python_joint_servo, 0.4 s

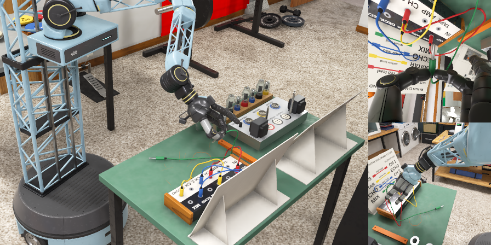R joints -41 74 -65 109 -42 -60 -18, 885 -21 205, 74 13 -66, -25 97 -8, 5, tips 0 -10 156, 30 96 176, 0 18 159, -30 95 176. Torso joints 642. Base. Camera 1485 -1294 1184, -43 71 -55, 83 55 5
arm.servo_j([-0.708, 1.298, -1.136, 1.898, -0.730, -1.041, -0.321])
arm.gripper.move(0.005)
arm.move_thumb(0.000, -0.010, 0.156)
arm.move_index(0.030, 0.096, 0.176)
arm.move_middle(0.000, 0.018, 0.159)
arm.move_ring(-0.030, 0.095, 0.176)
torso.move(0.642)
base.move(0.000, 0.000, 0.000)

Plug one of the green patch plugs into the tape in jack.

arm.servo_j([-0.744, 1.443, -1.046, 1.829, -0.226, -0.950, -0.379])
arm.gripper.move(0.000)
arm.move_thumb(0.000, 0.004, 0.147)
arm.move_middle(0.000, -0.006, 0.145)
